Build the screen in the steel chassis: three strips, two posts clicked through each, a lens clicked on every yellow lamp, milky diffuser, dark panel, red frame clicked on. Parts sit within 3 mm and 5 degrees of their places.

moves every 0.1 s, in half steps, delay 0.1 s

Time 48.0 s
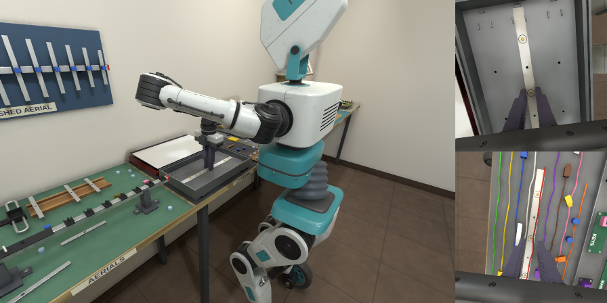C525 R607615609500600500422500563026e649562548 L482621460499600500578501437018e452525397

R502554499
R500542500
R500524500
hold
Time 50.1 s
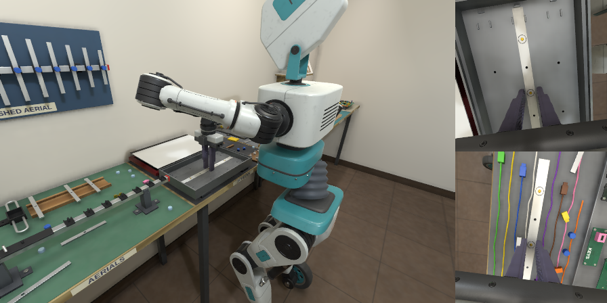C525 R600613599500600501422499563019e649568546 L483621460500600500578500437025e452525397

R438484408 L486460496504494499500
R436484409 L463452488505488496500
R436484409 L432456483508482493500
R434484409e484476522 L411468477510478493500
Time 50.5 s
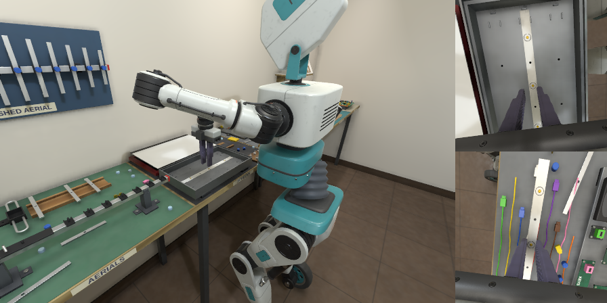C525 R585609577501600501422500563019e648568547 L477612458502600503582500442025e453524384

R434484409e479460527 L404480475511476495500
R442486420 L413488477509478495500
R454488433 L425494481508482498500
R459490442e454528521 L435498485508486498500
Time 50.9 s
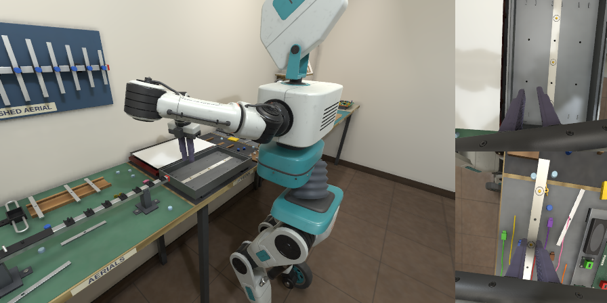C525 R573606560501600501422500563019e644560551 L459608454506599511590500455025e454527372

R453490437e432556523 L432496483508484498500
R445486425e413540529 L416496480510480497500e510510470
R440484414e406510533 L402496476511478496500e509510474
R437484411e399490533 L400498474511476496500e506512479
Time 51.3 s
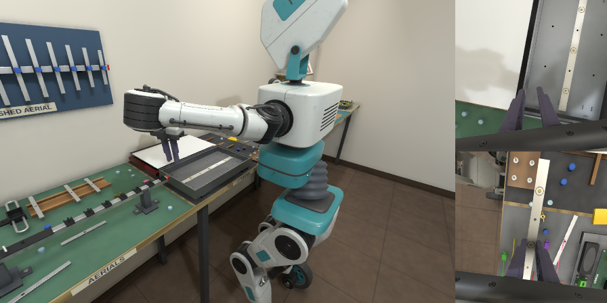C525 R563603546500600500422500563019e630567557 L443607450506598518595500467025e456530365

R437482411e391484527 L400498474512476498500
R437482411e382482518 L398498475513476500500
R436484409e376484507 L398500475513476500500
R436484409e375484497 L401506476513476500500
